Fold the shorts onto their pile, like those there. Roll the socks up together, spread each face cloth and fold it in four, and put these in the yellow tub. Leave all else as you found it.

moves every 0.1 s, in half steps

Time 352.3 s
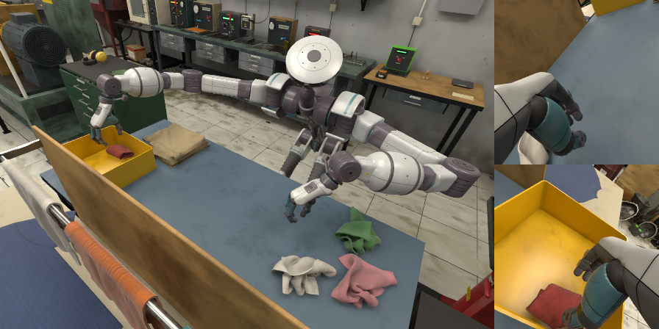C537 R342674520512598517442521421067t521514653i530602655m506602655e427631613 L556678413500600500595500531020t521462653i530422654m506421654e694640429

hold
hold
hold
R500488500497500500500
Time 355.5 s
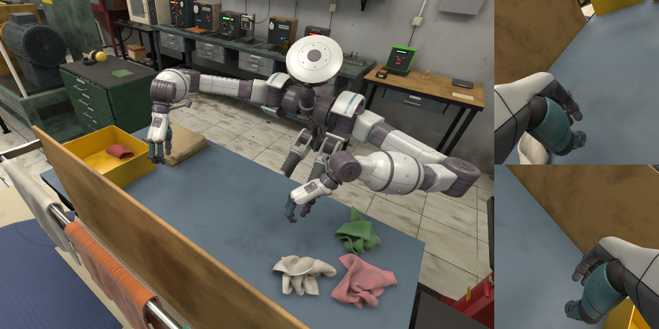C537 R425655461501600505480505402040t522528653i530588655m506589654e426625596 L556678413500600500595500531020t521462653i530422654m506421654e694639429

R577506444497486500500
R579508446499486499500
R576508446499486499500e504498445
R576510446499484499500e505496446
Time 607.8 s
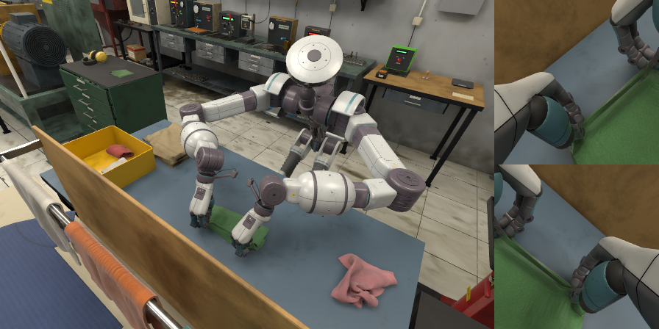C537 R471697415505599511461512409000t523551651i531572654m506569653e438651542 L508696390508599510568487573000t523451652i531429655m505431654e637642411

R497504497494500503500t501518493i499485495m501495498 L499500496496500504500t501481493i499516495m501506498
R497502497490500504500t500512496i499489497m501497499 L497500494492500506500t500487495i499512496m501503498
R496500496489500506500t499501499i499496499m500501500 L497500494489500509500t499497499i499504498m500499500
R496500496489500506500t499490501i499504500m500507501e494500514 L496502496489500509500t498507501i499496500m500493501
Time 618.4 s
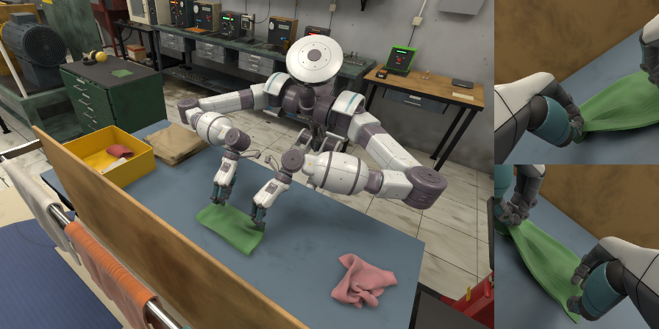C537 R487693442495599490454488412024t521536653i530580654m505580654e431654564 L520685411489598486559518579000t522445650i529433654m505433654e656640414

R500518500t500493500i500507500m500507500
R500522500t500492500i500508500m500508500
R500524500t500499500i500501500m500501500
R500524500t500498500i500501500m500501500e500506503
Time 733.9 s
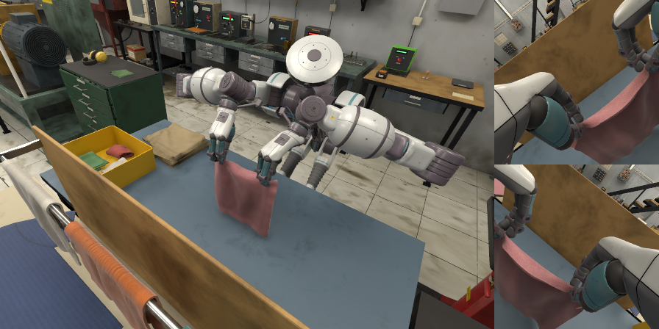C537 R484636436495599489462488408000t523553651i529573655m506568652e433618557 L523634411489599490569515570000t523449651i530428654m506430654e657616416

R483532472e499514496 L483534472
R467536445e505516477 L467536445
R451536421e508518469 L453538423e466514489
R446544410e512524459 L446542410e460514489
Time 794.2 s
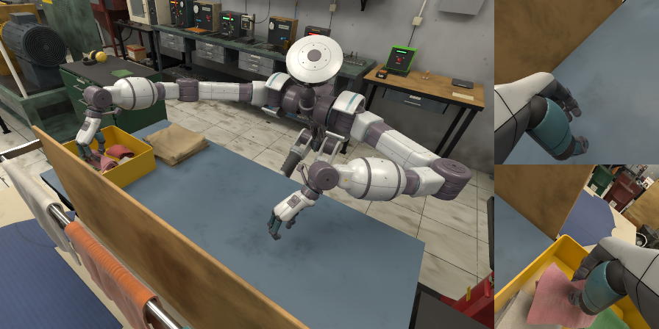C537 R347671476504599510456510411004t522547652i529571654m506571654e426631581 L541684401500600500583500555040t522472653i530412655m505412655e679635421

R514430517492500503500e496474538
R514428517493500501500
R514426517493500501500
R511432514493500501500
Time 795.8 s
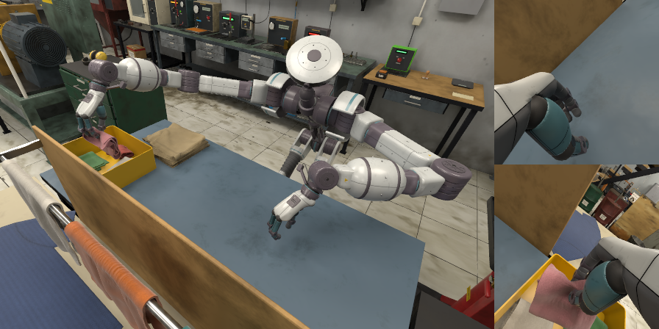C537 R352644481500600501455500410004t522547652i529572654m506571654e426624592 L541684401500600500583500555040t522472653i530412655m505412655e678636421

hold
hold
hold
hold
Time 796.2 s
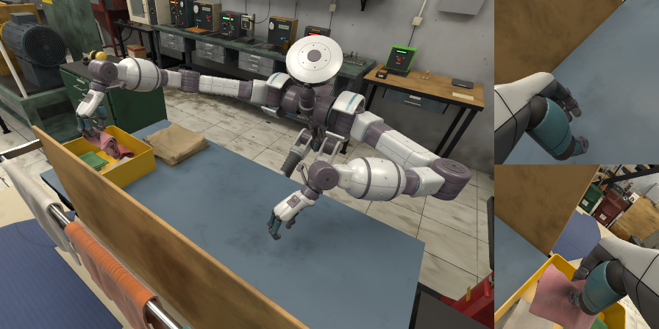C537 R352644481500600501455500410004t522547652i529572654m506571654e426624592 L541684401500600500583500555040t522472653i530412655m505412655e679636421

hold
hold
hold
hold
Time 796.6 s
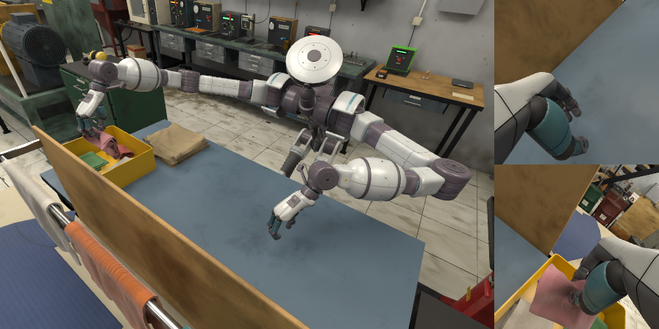C537 R352644481500600501455500410004t522547652i529572654m506571654e426624592 L541684401500600500583500555040t522472653i530412655m505412655e679636421

hold
R504488499
R510472499
R518454496e503476500
R527448493
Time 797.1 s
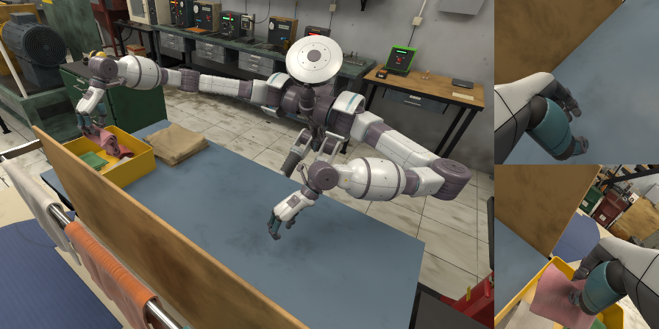C537 R354640481500600501455500411004t522547652i529572654m506571654e427622592 L541684401500600500583500555040t522472653i530412655m505412655e678635421

R535446490
R544456487
R552472484
R561488481
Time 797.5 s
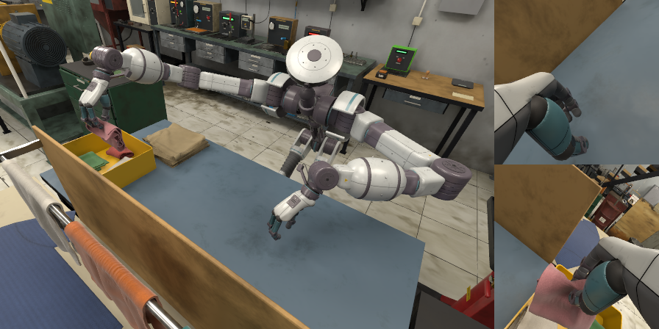C537 R362631478499600500455500411004t522547652i529572654m506571654e427619592 L541684401500600500583500555040t522472653i530412655m505412655e678635421

R573498477500498497500e500502517
R587500471e502496518
R600500467
R607500462500498500500
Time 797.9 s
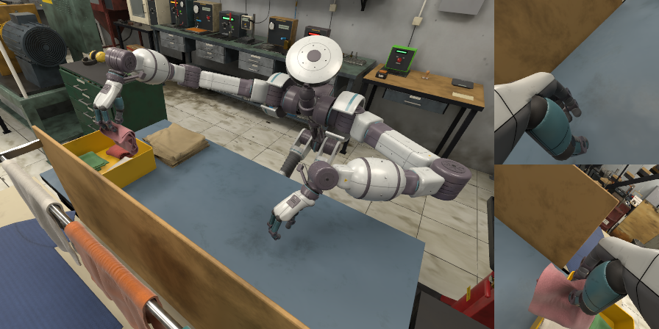C537 R379631473500600501456500410004t522547652i529572654m506571654e427619596 L541685401500600500583500555040t522472653i530412655m505412655e678636421

R613498459500496500500
R613500459e500496489
R611500458500496497500e501492487
R609498458e501492479
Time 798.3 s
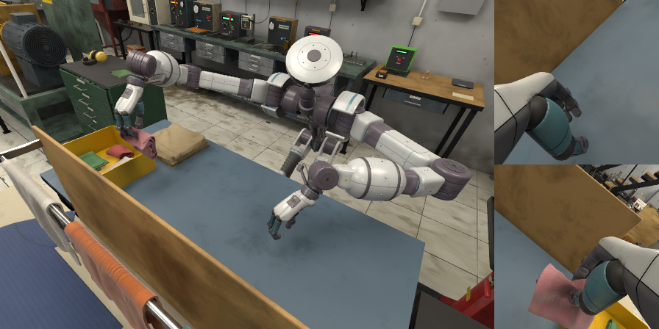C537 R401631465499600500458500409004t522547652i529572654m506571654e427618594 L541684401500600500583500555040t522472653i530412655m505412655e679635421

R601502460e501494476
R596506460500498500500e503490472
R593510460500496500500
R593518460
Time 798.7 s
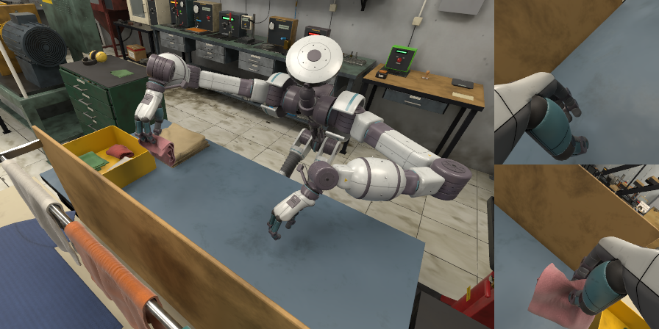C537 R421632457499600500459500409004t522547652i529572654m506571654e427617589 L541685401500600500583500555040t522472653i530412655m505412655e678636421

R593520460
R592530461500498497500e503502463
R589536461500496497500e504500462
R589540458e505498458
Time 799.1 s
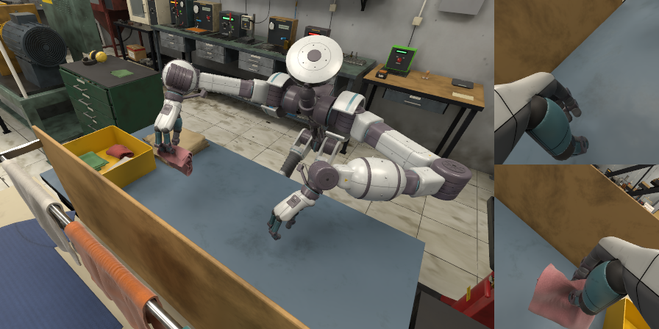C537 R440637449500600500461500408004t522547652i529572654m506571654e428617582 L541684401500600500583500555040t522472653i530412655m505412655e678635421

R589546458
R590548460500498500500
R587554460
R586556458500498500500e509514445
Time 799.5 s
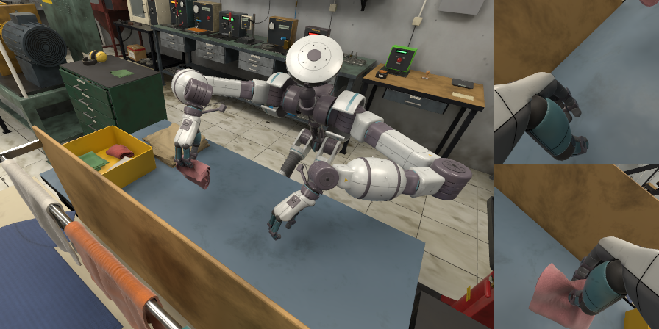C537 R457647441500600501462500408004t522547652i529572654m506571654e429619572 L541684401500600500583500555040t522472653i530412655m505412655e678635421

R586560458e512510442
R583562458500496500500e512514445
R573558463e514514446
R561550467
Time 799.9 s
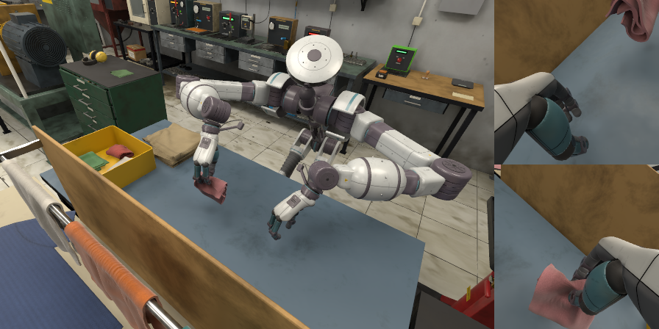C537 R472658433500600501463501407004t522547652i529572654m506571654e432621560 L541684401500600500583500555040t522472653i530412655m505412655e679635421

R545538477
R531526483
R515512493
hold
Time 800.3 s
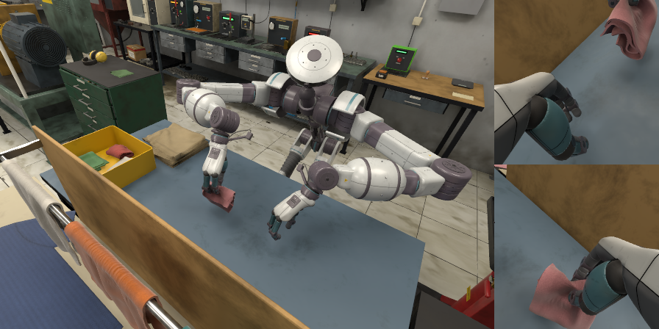C537 R481665429500600501463501407004t522547652i529572654m506571654e433624554 L541684401500600500583500555040t522472653i530412655m505412655e678635421

hold
hold
hold
hold
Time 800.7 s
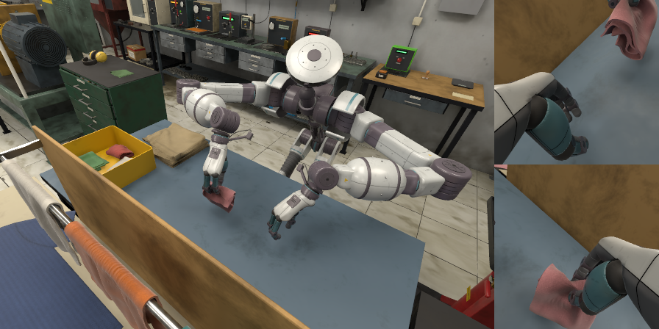C537 R481665429500600501463500407004t522547652i529572654m506571654e433624554 L541684401500600500583500555040t522472653i530412655m505412655e679635421

R499512499
R500526497
R497544494
R496552490
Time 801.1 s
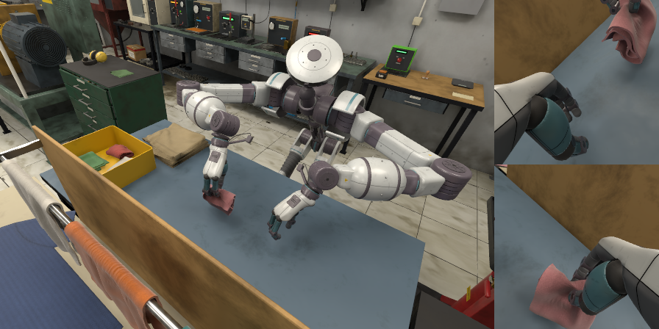C537 R481668428500600501463500407004t522547652i529572654m506571654e433626554 L541684401500600500583500555040t522472653i530412655m505412655e679635421

R493556485e500522494
R491554477497500500500
R487550465494500503500
R481548453492500503500
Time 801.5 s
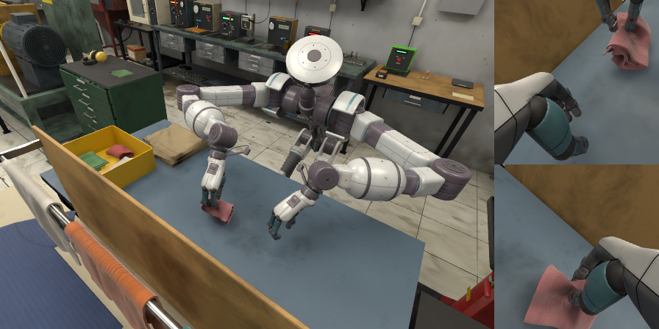C537 R479680424500600499463499407004t522547652i529572654m506571654e433632552 L541684401500600500583500555040t522472653i530412655m505412655e679635421

R480546449492500503500
R478544448492500503500e510524476
R481542451e511520474
R481540453e513518473
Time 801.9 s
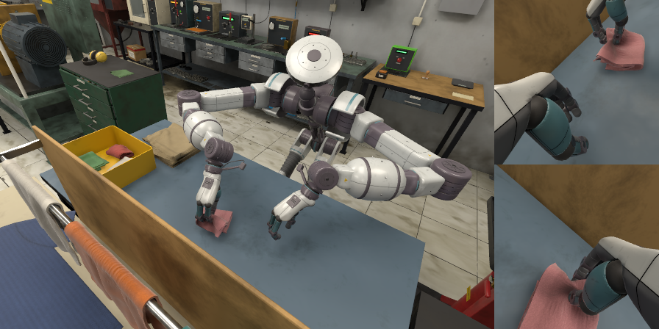C537 R475689413498600495464495407004t522547652i529572654m506571654e436637546 L541684401500600500583500555040t522472653i530412655m505412655e678635421

R484538459
R484534465
R486526472500500500500
R491520477503500500500
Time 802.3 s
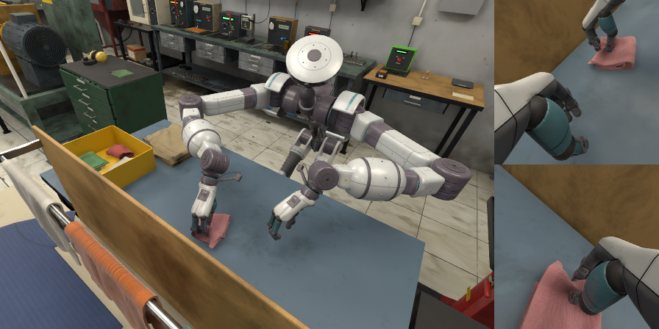C537 R472696406498600495464495407004t522547652i529572654m506571654e438640541 L541684401500600500583500555040t522472653i530412655m505412655e678635421

R494514486
R496510490503500500500
R496504493503500497500t501519493i500486495m500494497
R499502493506500497500t500506498i500495498m500499499
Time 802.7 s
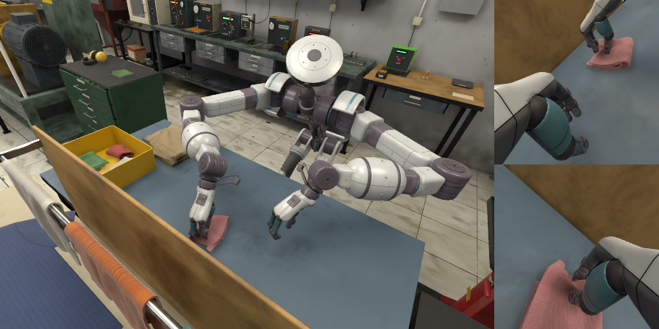C537 R471698404499600498464498407004t522547652i529572654m506571654e439641539 L541684401500600500583500555040t522472653i530412655m505412655e679635421

R499502493506500497500t499495501i501502500m500504501
R497502492507500499500m500502500
R496502493506500497500t499493501i501505500m500505500
R499502493504500499500i500503500m500502500
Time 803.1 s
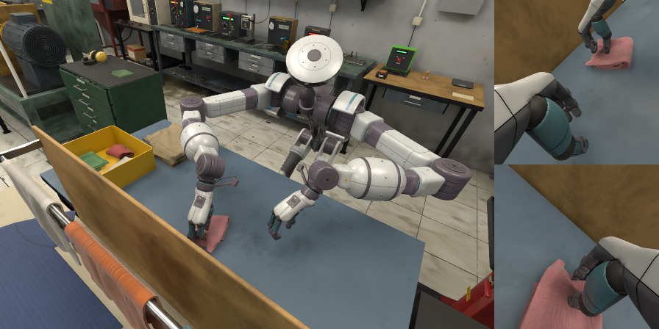C537 R471698402501600503464503407013t522542653i530575654m506575654e441640536 L541684401500600500583500555040t522472653i530412655m505412655e679635421

R497502494t499492500i500506500m500504500
R497502494t499495500i500502500m500501500
R497502494t500492500i500503500m500504500
R497502494
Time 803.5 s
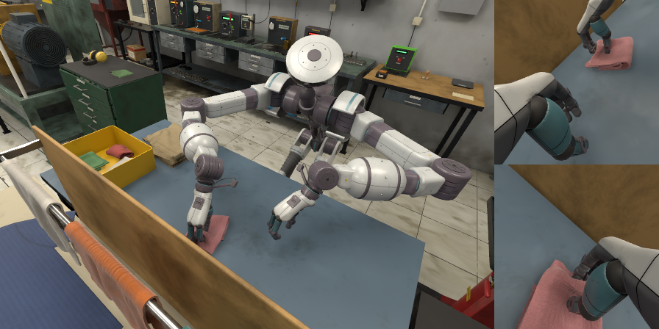C537 R470698401501600504464504407023t521535653i530579654m505578654e442640535 L541684401500600500583500555040t522472653i530412655m505412655e679635421

R497502494t500492500i500504500m500506500
R497502494t500495500i500502500m500503500
R499502496t500493500i500505500m500505500
R499500496m500503500
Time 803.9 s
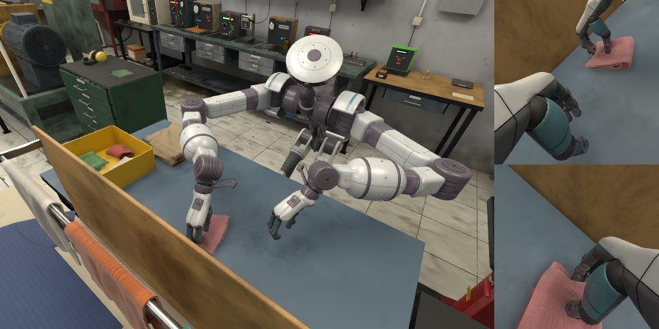C537 R470698400501600504464504407035t521528653i530583654m505584654e442640534 L541684401500600500583500555040t522472653i530412655m505412655e679635421

R499500496t501492500i500506500m500505500
R499500493t501495500i500503500
R499500493499500501500t501493500i500505500m500505500e501494499
R497500494t500496500e500494500
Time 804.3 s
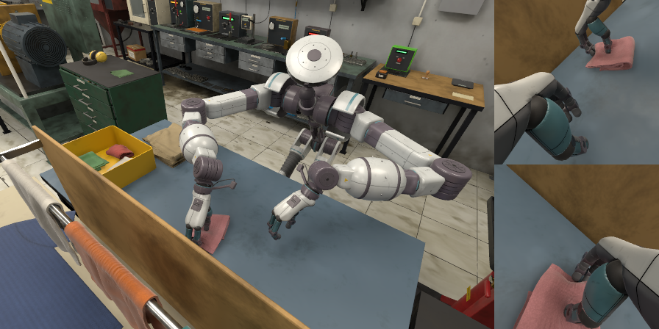C537 R469698399501600503464503407048t521521653i530589654m505589654e443640533 L541684401500600500583500555040t522472653i530412655m505412655e679635421

R499496496497500500500m500503500e499494501
R499492499497500500500t500498501i500502500
R499484499496500501500t500499501
R499478499494500503500i500502500m500502500
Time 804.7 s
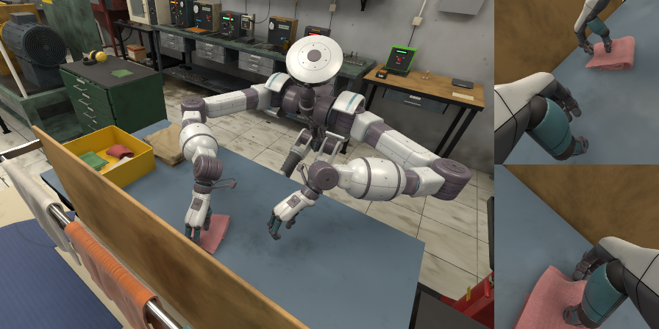C537 R469697398501600502464502407053t521519653i530592654m505592654e442639533 L541684401500600500583500555040t522472653i530412655m505412655e679635421

R501472499t500502500
R500470500496500501500
R500468500t500502500
R499466501i500501500m500501500
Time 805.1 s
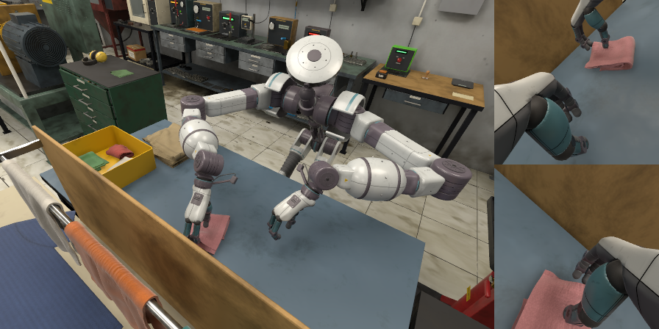C537 R469690398499600499464498407054t521520653i530594654m505594655e442637534 L541684401500600500583500555040t522472653i530412655m505412655e679635421

R501462501
R501460504i500501500m500501500e499476504
R503462506
R501466507
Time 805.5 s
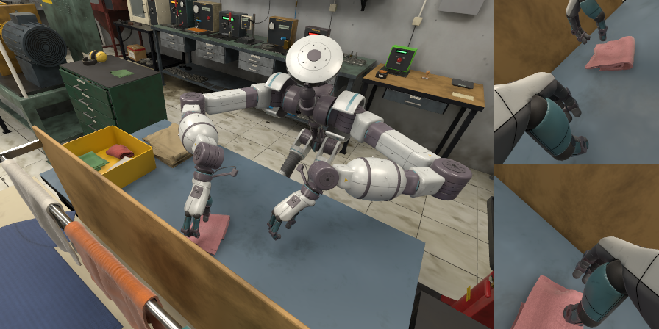C537 R469683399499600498464498407054t521521654i530595654m505595655e441633535 L541684401500600500583500555040t522472653i530412655m505412655e679635421

R503476506
R500482503
hold
R500498500
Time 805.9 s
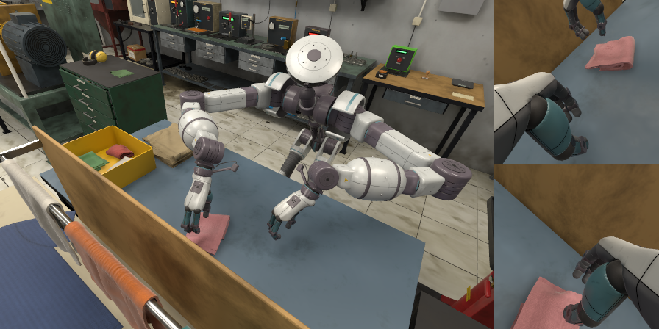C537 R469679400499600499464498407054t521521654i530595654m505595655e441632535 L541684401500600500583500555040t522472653i530412655m505412655e679635421

hold
hold
R501500499500494500500
R501500499500488500500
R499500499500480500500
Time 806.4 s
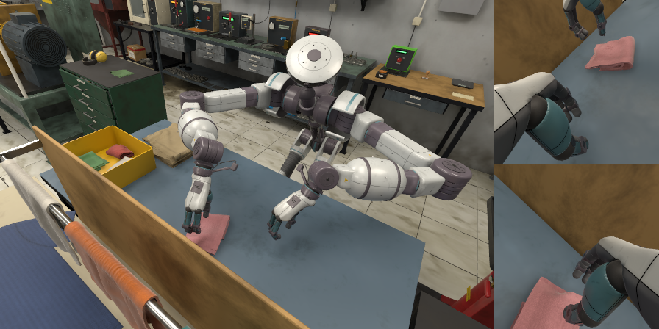C537 R470679399499600499467499405054t521521654i530595654m505595655e441632535 L541684401500600500583500555040t522472653i530412655m505412655e679635421

R497500497500474500500
R497500497500470500500e496504507
R500502497500468500500t500501500
R500502497500468500500i499499500m500499500
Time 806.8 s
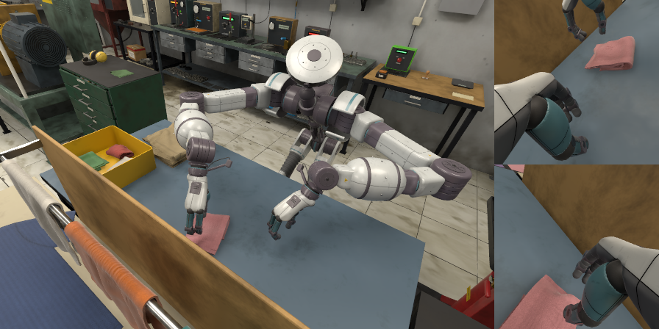C537 R469679399499600499490499401054t521521654i530595654m505595655e440633537 L541684401500600500583500555040t522472653i530412655m505412655e678635421

R501504496501468499500
R500504497501468499500i500499500
R500504497500468500500t500501500m500499500
R500504497500468500500
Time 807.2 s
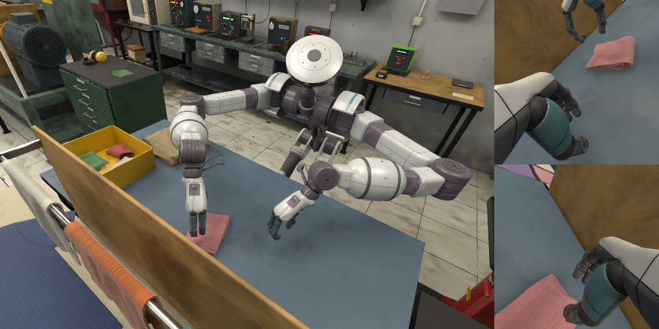C537 R469680398499600499512499401052t522522654i530594654m505594655e441636536 L541684401500600500583500555040t522472653i530412655m505412655e679635421

R501506496500468500500t500501500i500499500e506510491
R501506496501468499500
R499504496500470500500t500501500i500499500m500499500
R500506497501470499500
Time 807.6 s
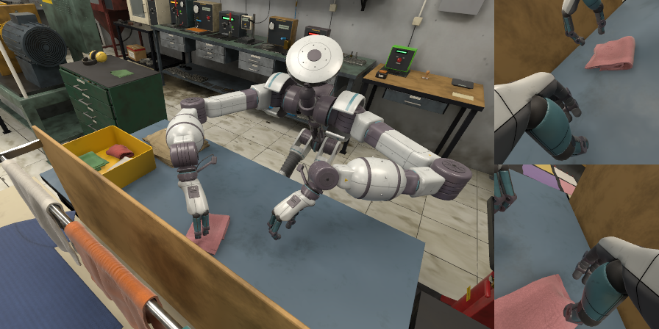C537 R470681397499600500534500406050t522523654i530593654m505593654e442639533 L541684401500600500583500555040t522472653i530412655m505412655e679635421

R501506499500470500500t500501500i500499500
R503508497500470500500
R501508499500470500500t500501500i500499500m500499500
R501506496501470499500t500504499i500499500
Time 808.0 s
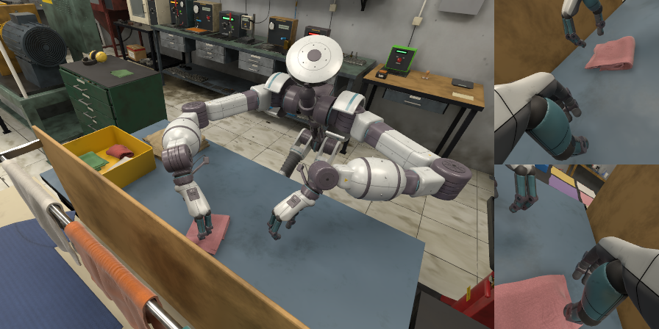C537 R470682397500600499553500415048t522523654i530592654m505592654e444642530 L541684401500600500583500555040t522472653i530412655m505412655e678635421

R503508497503470500500t500501500e520506472
R503508497501470501500e518502473
R503508497500470500500e518500476
R503510497500468500500e522506472
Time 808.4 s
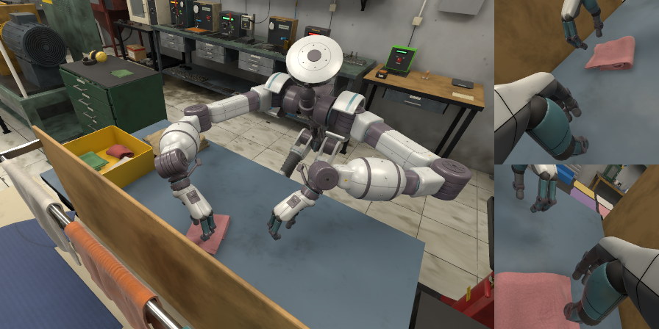C537 R470683397500600500568500426047t522524653i530591654m505592654e448644525 L541684401500600500583500555040t522472653i530412655m505412655e678635421

R501512499501466499500t500501500i500499500m500499500
R504516499501462499500
R506518497500460500500
R506520497500460500500
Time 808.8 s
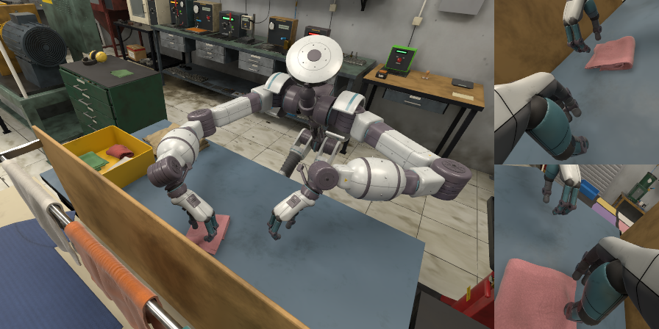C537 R471687396501600499586499450046t522525654i530590654m505591654e454646517 L541684401500600500583500555040t522472653i530412655m505412655e678635421

R506522497500460500500i500501500
R504524499501464499500i500500501
R504524499500470500500
R501522499500480500500i500499500
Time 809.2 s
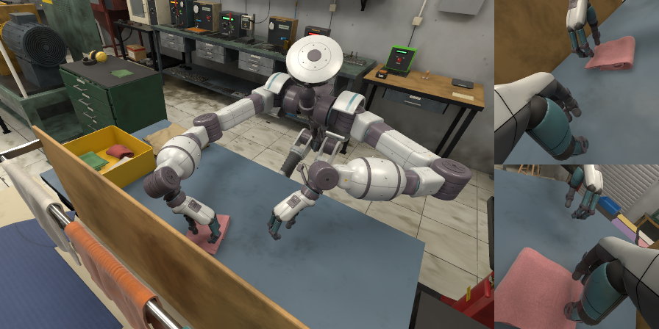C537 R472691396502600499595498469046t522525654i530591655m505591654e462647509 L541684401500600500583500555040t522472653i530412655m505412655e678635421

R501522499500486500500
R500522500
R501520499e504500496
R500518500
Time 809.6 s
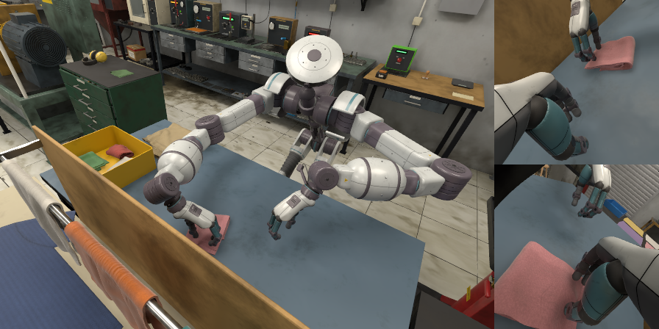C537 R472695396503600500597497475045t522525654i530590655m505591654e465648506 L541684401500600500583500555040t522472653i530412655m505412655e678635421

R500518500
R500520500
R500520500
R500518500
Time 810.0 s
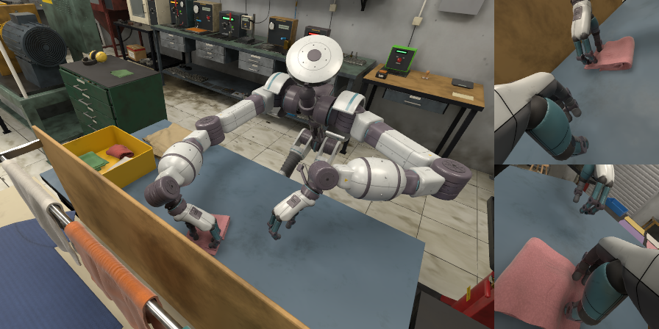C537 R472699396502600500597498475044t522526653i530590655m505591654e465649507 L541684401500600500583500555040t522472653i530412655m505412655e679635421

R499518501t499500500i500501500
R499518499
R499520499
Rm501499500
hold
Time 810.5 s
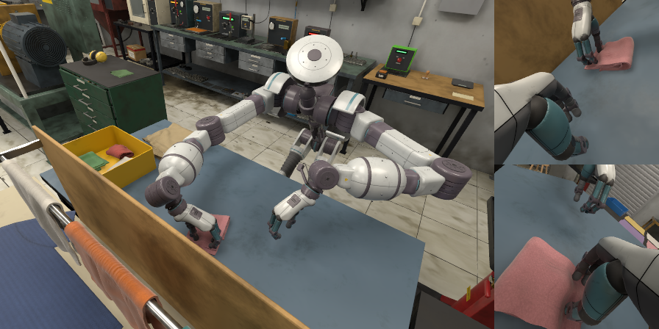C537 R472699396502600499597498475044t521526653i530590654m506590654e465650507 L541684401500600500583500555040t522472653i530412655m505412655e678635421

hold
Ri500502501
Ri500501500
Rt500505499i500498500m500499500
Rt501512498i500493499m500496499
R499520499t502520496i500488498m500494499
Rt503526493i499483496m500491498
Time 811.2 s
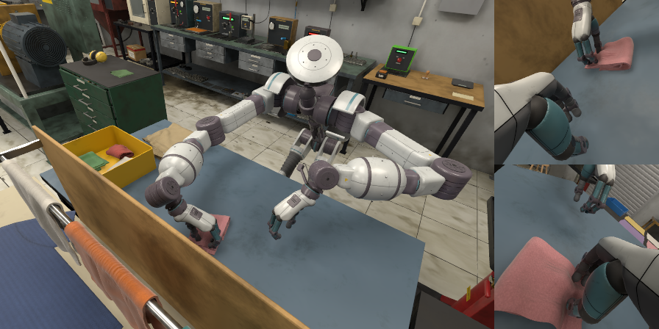C537 R473699396503600499597497475029t522536651i530584654m506587653e465650506 L541684401500600500583500555040t522472653i530412655m505412655e679635421

Rm500492498
Rt501513497i500489498m500493499
Rt500506499i500492499m500496500
R496516501t500507499i500491499m500496500
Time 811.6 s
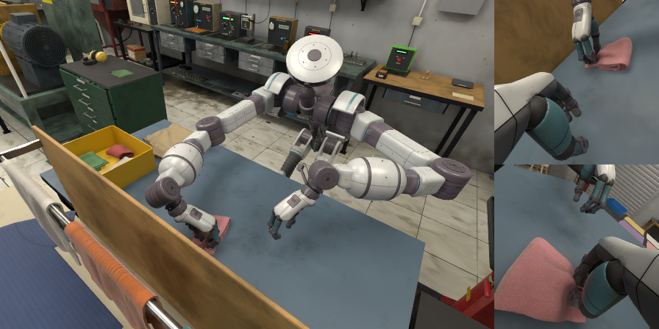C537 R473700396503600499597497475010t524549649i529578653m506580652e465650506 L541684401500600500583500555040t522472653i530412655m505412655e679635421

Rt500505499
R496518501500500500500m500496499
Rt499503500i500493499m500496500
Rt499505499i500492498
Rm500496499
